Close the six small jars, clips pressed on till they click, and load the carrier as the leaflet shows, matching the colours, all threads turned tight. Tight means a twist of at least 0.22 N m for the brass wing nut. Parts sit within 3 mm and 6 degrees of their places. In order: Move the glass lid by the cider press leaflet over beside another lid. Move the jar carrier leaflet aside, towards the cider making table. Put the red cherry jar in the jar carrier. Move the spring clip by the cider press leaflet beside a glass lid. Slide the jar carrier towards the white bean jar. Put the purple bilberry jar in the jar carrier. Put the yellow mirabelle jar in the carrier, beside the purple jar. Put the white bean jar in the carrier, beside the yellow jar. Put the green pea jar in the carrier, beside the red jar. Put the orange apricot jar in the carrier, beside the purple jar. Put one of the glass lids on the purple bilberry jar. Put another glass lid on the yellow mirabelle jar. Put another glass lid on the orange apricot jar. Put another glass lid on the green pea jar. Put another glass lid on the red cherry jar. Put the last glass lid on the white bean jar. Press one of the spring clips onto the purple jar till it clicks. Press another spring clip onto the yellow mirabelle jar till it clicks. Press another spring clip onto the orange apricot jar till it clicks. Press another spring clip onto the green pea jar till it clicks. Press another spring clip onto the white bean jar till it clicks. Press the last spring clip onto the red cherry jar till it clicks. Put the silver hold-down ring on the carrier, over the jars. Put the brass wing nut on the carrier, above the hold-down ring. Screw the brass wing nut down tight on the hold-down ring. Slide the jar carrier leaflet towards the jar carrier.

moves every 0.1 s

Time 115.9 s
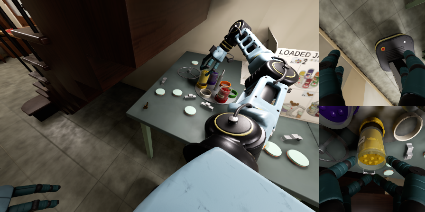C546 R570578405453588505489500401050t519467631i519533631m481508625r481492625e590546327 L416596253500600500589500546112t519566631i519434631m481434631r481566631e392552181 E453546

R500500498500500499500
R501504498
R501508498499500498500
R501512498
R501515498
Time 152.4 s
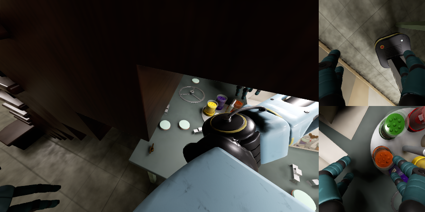C546 R623593369509598485408503461076t519454631i519546631m481546631r481455631e602532302 L416596253500600500589500546112t519566631i519434631m481434631r481566631e392552182 E453546

R507489508493455493500
R502492512494456492500
R495497518495456491500e497499507
R488502523496456491500
R481507528497456490500
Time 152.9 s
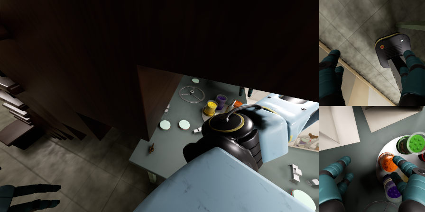C546 R623591376529595489448506415076t519454631i519546631m481546631r481455631e601531306 L416596254500600500589500546112t519566631i519434631m481434631r481566631e392552182 E453546

R476511532498456489500
R472513534499457488500
R471514535501457488500
R471514535502457489500
R471514536504456489500e499505505
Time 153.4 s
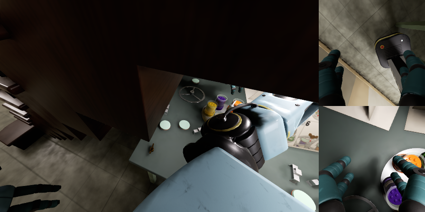C546 R613596390545589510506508401076t519454631i519546631m481546631r481455631e599531310 L416596253500600500589500546112t519566631i519434631m481434631r481566631e392552182 E453546

R470514539504457490500
R468514542505457490500
R468513544504461491500
R468512546504464492500
R470510546504468493500
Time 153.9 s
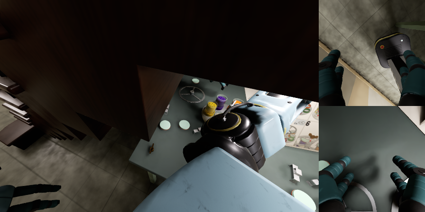C546 R601602408542582538558508419076t519454631i519546631m481546631r481455631e597535315 L416596253500600500589500546112t519566631i519434631m481434631r481566631e392552182 E453546

R471510545503471493500
R472509545504473493500
R473509545504473494500
R473509545505473494500
R473508545505473494500
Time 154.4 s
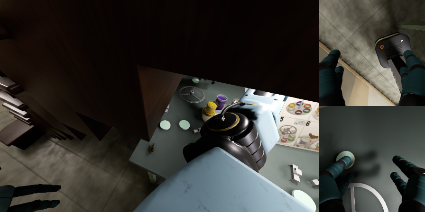C546 R589606427531577556585504447076t519454631i519546631m481546631r481455631e592542324 L416596253500600500589500546112t519566631i519434631m481434631r481566631e393552181 E453546

R473508545506474494500
R474508544506475495500
R477507538506478496500
R482505531505482497500
R489502519504488498500
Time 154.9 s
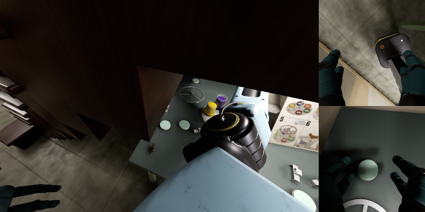C546 R579609443517572567597500476076t519454631i519546631m481546631r481455631e584551332 L416596253500600500589500546112t519566631i519434631m481434631r481566631e393552181 E453546

hold
hold
R500499500
hold
hold
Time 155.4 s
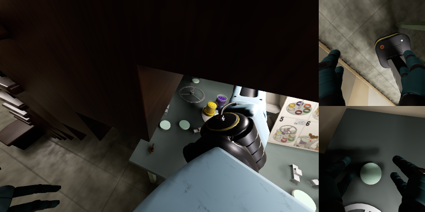C546 R578610445515571569598500480076t519454631i519546631m481546631r481455631e583553333 L416596253500600500589500546112t519566631i519434631m481434631r481566631e393552181 E453546

R500506500
R500514501
R500520503
R501521505t500505500i500496500m500496500r500504500
R501520506
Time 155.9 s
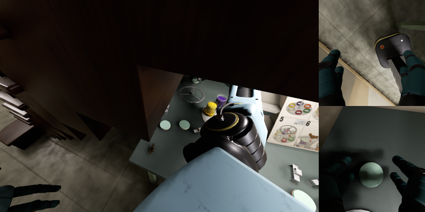C546 R578616447514571569598500480072t519456631i519544631m481544631r481456631e581555335 L416596253500600500589500546112t519566631i519434631m481434631r481566631e393552181 E453546

R501517505t500510500i500490500m500490500r500510500
R501511503t500512500i500489500m500488500r500512500
R501505501t500512500i500489500m500488500r500512500
Rt500512500i500488500m500488500r500499500
Rt500505500i500488500m500501500
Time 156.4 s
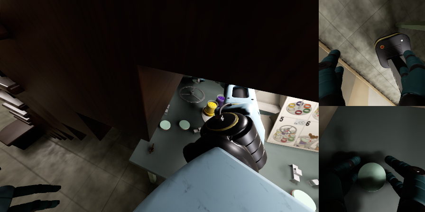C546 R579620448515571569598500480040t519473631i519529632m481534632r481463632e578559337 L416596253500600500589500546112t519566631i519434631m481434631r481566631e393552181 E453546

Rt500506500i500494500
Rt500502499m500499499
Rt500505499i500494498m500490499r500507499
Rt500509497i500486495m500481496r500517497
Rt500514496i500479492m500475494r500525495
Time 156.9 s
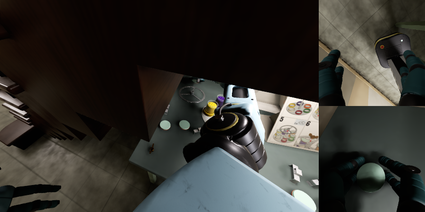C546 R579620448515571569598500480019t519482629i519517629m481532631r481463631e578559337 L416596253500600500589500546112t519566631i519434631m481434631r481566631e393552181 E453546

Rt500511496i500482493m500475493r500526495
Ri500490496m500475493r500525495
Ri500497499
Rt500500501i500500501m500476493r500524495
R500497498i500501501m500476494
R501488496500501500500t500499500m500477494r500523495
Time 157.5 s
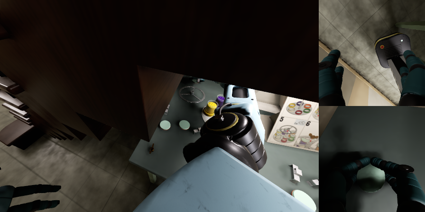C546 R579620448515571569598500480000t519490627i519505625m481532631r481464631e578559337 L416596253500600500589500546112t519566631i519434631m481434631r481566631e393552181 E453546

R502478491500503500500t500499500i500502501m500479495r500521496
R506472474500510501500t500497501i500504502m500481496r500519497
R511471455500518501500
R515472439500524500500t500499500i500501500m500480495r500520496e535460469
R517472430500528500500t500501499i500498499m500478494r500522496e532462466
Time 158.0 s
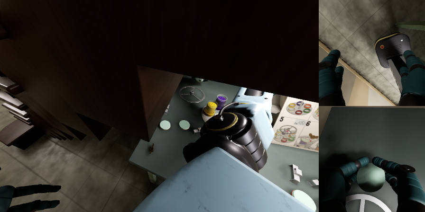C546 R582610434527571565592500462005t519487628i519508626m481532631r481464631e587548330 L416596253500600500589500546112t519566631i519434631m481434631r481566631e392552181 E453546

R518473427500530500500t500503499i500497498m500477494r500523495
R519473426500531500500t500503499i500496498m500475493r500524495
R519473426499531500500
R519472426499531500500i500499500m500476494
R519472427499531500500t500499500i500501500m500477494r500522495
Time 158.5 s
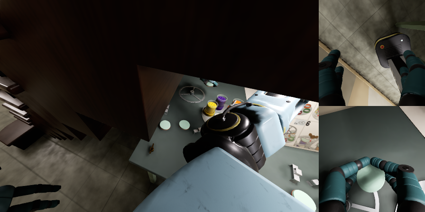C546 R590599406550570550570501428000t519490627i519505625m481532631r481464631e596535316 L416596253500600500589500546112t519566631i519434631m481434631r481566631e392552182 E453546

R519472427499531500500t500498501i500502501m500479495r500521496
R519473428499530500500t500498501i500503501m500480495r500520496
R518476431499529500500i500501501m500479495r500521496e508485471
R514487444498524500500t500501500m500478494r500522496e506491478
R510498459498518500500i500499499e504498488
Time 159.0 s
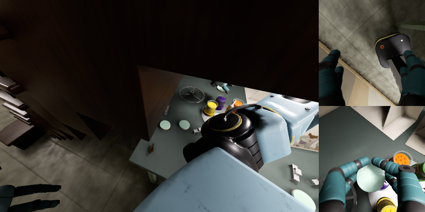C546 R597590380565571529539502408002t519489627i519507626m481532631r481464631e600527304 L416596254500600500589500546112t519566631i519434631m481434631r481566631e392552182 E453546

R506504476498511500500i500499499e501499496
Rt500499500i500501500m500479495r500521496
Rt500498500i500502501m500480495r500520496
Ri500503502m500481496r500519497
Ri500501500m500480495r500520496
Rt500502499i500497499m500476494r500524495
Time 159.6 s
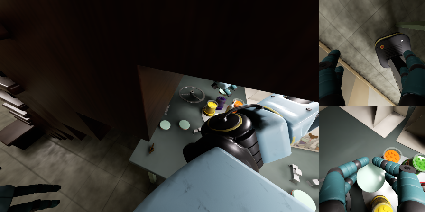C546 R598592375567571523532500405005t519488627i519508626m481532631r481464631e601526302 L416596253500600500589500546112t519566631i519434631m481434631r481566631e392552182 E453546

Rt500503499i500495498m500475493
R500502498r500525494
R501508497i500498499r500525495
R501513496i500500499m500476493r500524495
R501515496t500499500i500501500m500477494r500522495
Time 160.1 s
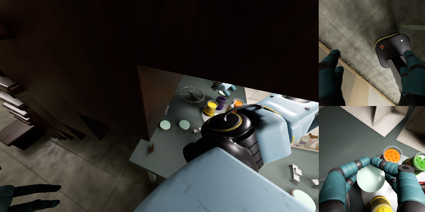C546 R599594375567571523532500405000t519490627i519505624m481532631r481464631e601527303 L416596253500600500589500546112t519566631i519434631m481434631r481566631e392552182 E453546

R501514496t500498501i500502501m500478495r500521496
R500512497m500479495
R500511498t500501500i500499500m500477494r500523495
R500510499m500476493r500524495
R500508499
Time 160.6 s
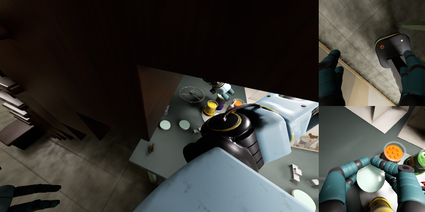C546 R599600375567571523532500405000t519490627i519505625m481532631r481464631e600527304 L416596253500600500589500546112t519566631i519434631m481434631r481566631e392552182 E453546

Rt500499500i500501500m500477494r500522495
R500502498i500502501m500479495r500521496
Rt500498500i500503501m500480495r500519496
Ri500502501m500479495r500521496
Rt500501500i500498499m500477494r500523495
Rm500476494r500524495
Rt500495502i500506502m500484496r500517497
Rt500480504i500523506m500498500r500505500
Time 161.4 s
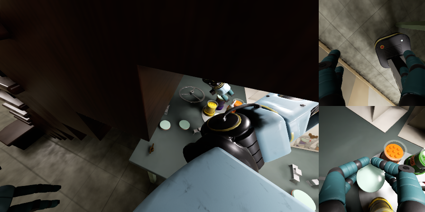C546 R599601374567571523532500405003t519488628i519507625m481532631r481464631e600528305 L416596254500600500589500546112t519566631i519434631m481434631r481566631e392552182 E453546

Rt500472504i500534506m500509500r500496500
Rt500477502i500529503m500510500r500494500
Rm500510500r500494500
Rm500505500r500497500
Ri500503500m500501500
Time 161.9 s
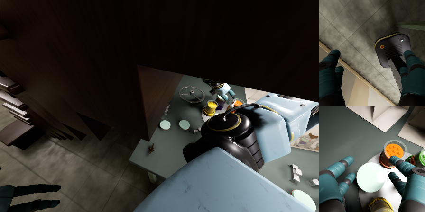C546 R599601374567571523532500405066t519459631i519541631m481542631r481458631e600528305 L416596253500600500589500546112t519566631i519434631m481434631r481566631e392552182 E453546

R500497499 L500500497500499500500
R499489499 L497499489500495500500
R495480497500501502500 L494499477500490500500
R482478490498501510500 L489498461500483500500
R467481481495502518500t500495500i500504500m500504500r500496500e507504485 L485498447500476500500
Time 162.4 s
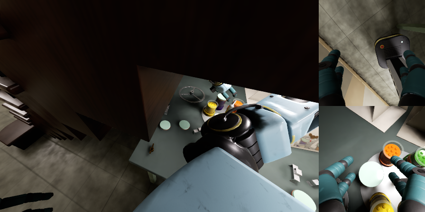C546 R596596373563575522532501405068t519458631i519542631m481542631r481458631e601527302 L414596246500600500583500556112t519566631i519434631m481434631r481566631e394552175 E453546

R452486475493503526500 L482498436500471500500
R443490471491503530500 L481498431500468500500
R438494471490503531500 L481498429499467500500
R437498471490503531500 L481497428499467500500
R436502472490504531500e505517500 L481497428499467500500
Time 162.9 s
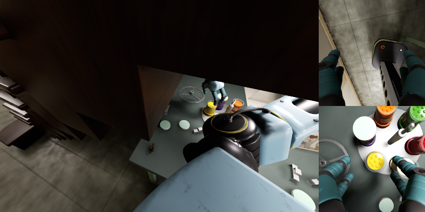C546 R572593362531595510528501404076t519454631i519545631m481546631r481455631e603530298 L406595220500600501552499586112t519566631i519434631m481434631r481566631e410550146 E453546

R438504473491504529500e505518501 L480497428499467500500
R446505477492503526500 L480497428499467500500e569499456
R456505481493502521500 L480497428499467500500
R471503488 L480498428499467500500
R484502493497501508500 L481498428499467500500
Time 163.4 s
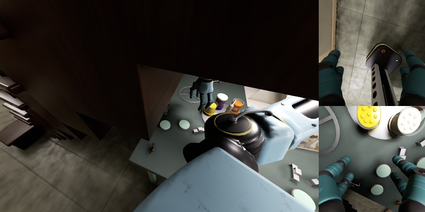C546 R553595354502600501524500403076t519454631i519545631m481546631r481454631e605536299 L398594192500600501509499600112t519566631i519434631m481434631r481566631e437548129 E453546

L481498430498468500500e548499488
L482498434498470500500e539501492
R500500500 L485498446498475500500e528501495
L489499459499481500500
L493499475499488500500
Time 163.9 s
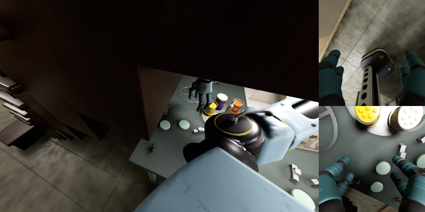C546 R553595354500600500523500403076t519454631i519545631m481546631r481454631e605536299 L392594170500600501474499596112t519566631i519434631m481434631r481566631e453548125 E453546

hold
hold
hold
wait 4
R499501501 L499500501
hold
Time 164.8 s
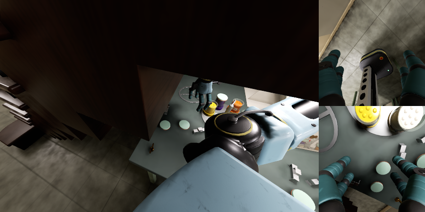C546 R553595354500600500523500403076t519454631i519545631m481546631r481454631e605536299 L392594168500600500470500595112t519566631i519434631m481434631r481566631e454548125 E453546

hold
hold
hold
hold
B500501495
B501502485
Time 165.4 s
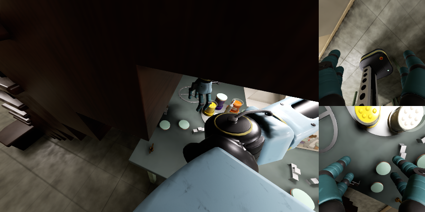C546 R552596354500600500523500403076t519454631i519545631m481546631r481454631e604536300 L391594168500600500470500595112t519566631i519434631m481434631r481566631e454548125 E453546

B502504473
B503506463
B504508453
L500501500 B505509444
B505510436
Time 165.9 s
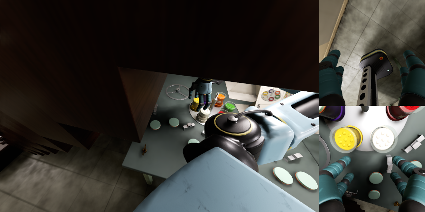C546 R552596354500600500523500403076t519454631i519545631m481546631r481454631e603536302 L391594168500600500470500595112t519566631i519434631m481434631r481566631e456548124 E453546

B506511430
B507512424
B507512420
B507513417
B507513416
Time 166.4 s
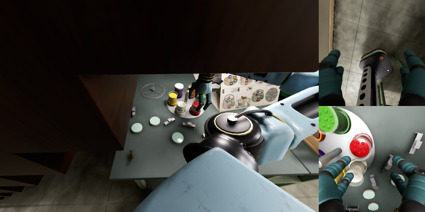C546 R552596354500600500523500403076t519454631i519545631m481546631r481454631e603536302 L391594168500600500470500595112t519566631i519434631m481434631r481566631e457548124 E453546

B507513417
B507512420
B506512424
B506511428
B505510435
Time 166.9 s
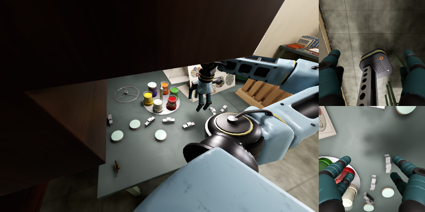C546 R552596354500600500523500403076t519454631i519545631m481546631r481454631e603536302 L391594168500600500470500595112t519566631i519434631m481434631r481566631e457548124 E453546

B505509443
B504508452
B503506461
B502504472
R501500500 B501503484
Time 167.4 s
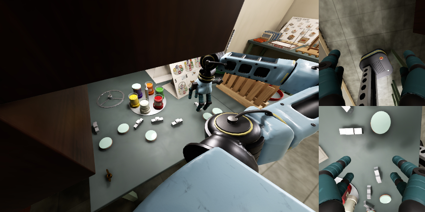C546 R552596354500600500523500403076t519454631i519545631m481546631r481454631e605536300 L392594168500600500470500595112t519566631i519434631m481434631r481566631e454548125 E453546

hold
hold
hold
hold
R487502497500498501500
R472504494499495503500
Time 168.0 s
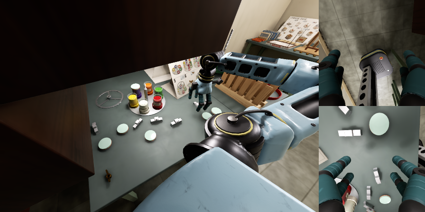C546 R552596354500600500524500403076t519454631i519545631m481546631r481454631e605536300 L391594168500600500470500595112t519566631i519434631m481434631r481566631e454548125 E453546

R451507489499491505500
R437509487498489506500
R428511484497487507500
R424511483497486508500
R422512482497486508500
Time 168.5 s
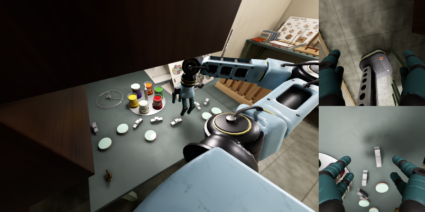C546 R528599349493600497538499407076t519454631i519545631m481546631r481454631e599540314 L391594168500600500470500595112t519566631i519434631m481434631r481566631e454548125 E453546

R422512482497486508500
R422512482496486508500
R422511482496486508500
R421511482496486508500
R421511482496486508500e437531540
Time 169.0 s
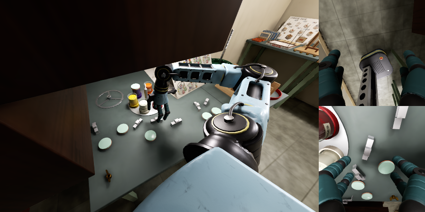C546 R497604342485598489555499416076t519454631i519545631m481546631r481454631e581552335 L392594168500600500470500595112t519566631i519434631m481434631r481566631e454548125 E453546

R421511482495486508500e434530533
R422511482495486507500e433528526
R423511482495486507500e430527519
R426511483496487507500e431522513
R436510485496489506500
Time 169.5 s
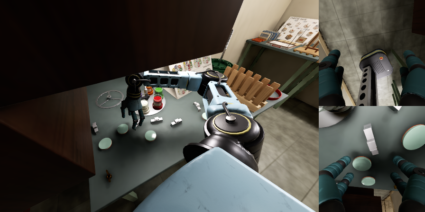C546 R467609335480596478570498429076t519454631i519545631m481546631r481454631e554563346 L392594168500600500470500595112t519566631i519434631m481434631r481566631e454548125 E453546

R450507489497491505500
R469504493
hold
hold
hold
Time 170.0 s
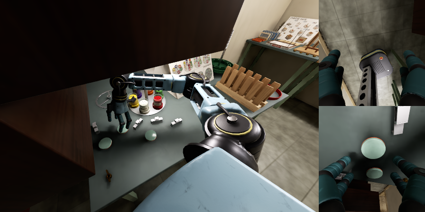C546 R453610332478594474576499435076t519454631i519545631m481546631r481454631e542566347 L392594168500600500470500595112t519566631i519434631m481434631r481566631e454548125 E453546

hold
hold
hold
R502499500
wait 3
R502507497
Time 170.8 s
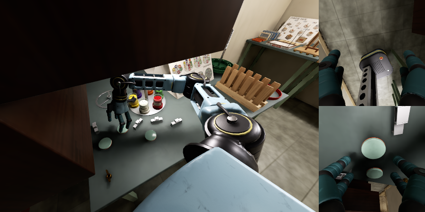C546 R454610332478594474575500434076t519454631i519545631m481546631r481454631e542566347 L392594168500600500470500595112t519566631i519434631m481434631r481566631e454548125 E453546

R503515494
R503522492
R501523493t500504500i500496500m500495500r500504500
R500522495
R499520497t500509500i500490500m500490500r500510500
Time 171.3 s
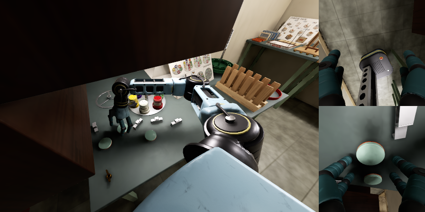C546 R454617330478594474575499434071t519457631i519543631m481543631r481457631e542569346 L392594168500600500470500595112t519566631i519434631m481434631r481566631e454548125 E453546

R499514498t500511500i500488500m500488500r500512500
R500508499t500511500i500488500m500488500r500512500
Rt500499500i500488500m500488500r500512500
Rt500502499i500496499m500497499r500503499
Rt500510498i500488498m500491498r500509498
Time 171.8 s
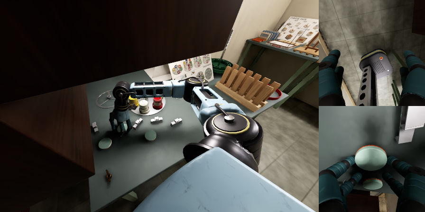C546 R453621329478594474576500434054t519463631i519533631m481528631r481472631e542570346 L392594168500600500470500595112t519566631i519434631m481434631r481566631e454548125 E453546

Rt500518496i500481495m500484495r500516495
Rt500518496i500477494m500482494r500518494
R501498500t500519496i500473493m500485495r500515495
R502488499r500508498
R501475500t500518497m500497500
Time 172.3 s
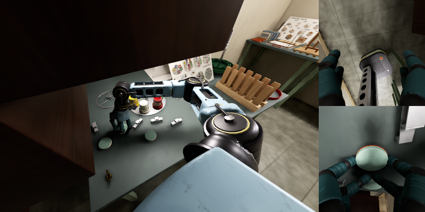C546 R453620329478594474575499434051t519467630i519534631m481509625r481491625e542570346 L392594168500600500470500595112t519566631i519434631m481434631r481566631e454548125 E453546

R502461504500502501500
R503453511500504500500
R505455527500511500500
R507463543500518500500
R509472556500523500500
